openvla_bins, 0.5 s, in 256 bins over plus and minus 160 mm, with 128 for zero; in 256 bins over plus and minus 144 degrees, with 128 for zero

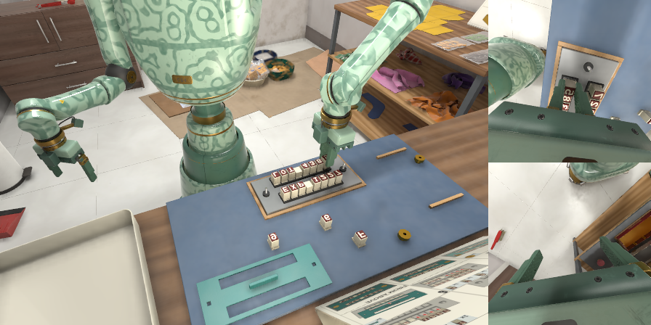R -504 36 850, 5 73 69, 97 11 -19, 110. L 222 -10 765, 5 72 69, 36 63 -69, 19. Base. Camera 585, -5 -73 -69

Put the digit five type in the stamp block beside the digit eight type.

128 128 128 128 128 128 255 128 132 131 128 128 128 25 128 128 128
